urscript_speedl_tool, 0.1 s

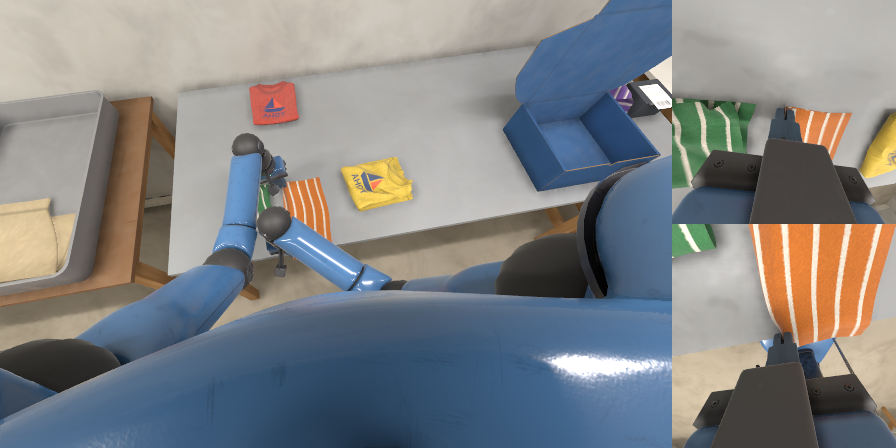R -130 773 251, 2 100 4, 98 -3 19, 2. L -180 773 487, 19 97 15, 96 -22 18, 2. Base. Camera 1594, 0 92 40, 100 0 0

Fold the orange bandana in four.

speedl(in_tool([-0.004, 0.000, -0.004, 0.00, 0.00, 0.00]), a=5) # right
rq_move(246) # right
speedl(in_tool([0.000, 0.000, 0.000, 0.00, -0.01, 0.04]), a=5) # left
rq_move(245) # left
set_base([0.000, 0.000, 0.00])
